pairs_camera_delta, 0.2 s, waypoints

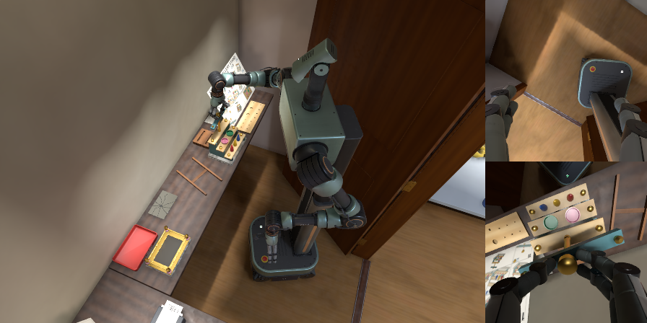R -131 -258 1709, -3 56 83, -65 62 -44, 26, tips 0 -22 145, 12 21 146, -12 21 146. L 128 402 1488, 0 66 75, -10 -75 66, 126, tips 0 75 145, 12 -74 147, -12 -74 147. Base. Camera 1513, 1 -59 -81

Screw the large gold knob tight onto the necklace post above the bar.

R: position x=-1 y=-1 z=+0 rotation rx=+0.2 ry=-16.6 rz=-23.0 grip=-1 thumb thumb_x=+0 thumb_y=+1 thumb_z=+0 index index_x=+0 index_y=+0 index_z=+0 middle middle_x=+0 middle_y=+0 middle_z=+0 | L: position x=+0 y=+0 z=+0 | base forward=+0 left=+0 turn_left=+0.0
